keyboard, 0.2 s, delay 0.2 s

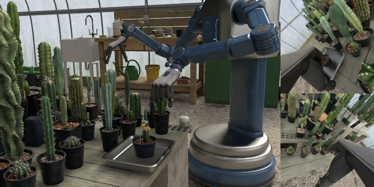R -195 303 2443, 0 100 0, -93 0 -36, 136, tips 21 -15 175, 30 148 177, 6 149 178, -18 150 173, -40 147 146. L 105 434 1565, 1 100 -7, 80 3 60, 54, tips 21 -14 177, 21 -117 178, 8 -62 106, -14 -57 94, -30 -55 85. Camera 1101, -1 23 97, 100 3 0

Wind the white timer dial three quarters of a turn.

L> d25 f3 w39 q5 x9 thumb 0 -7 -1 index 0 9 0 middle 0 0 -2 ring 0 0 -1 little 1 0 -1
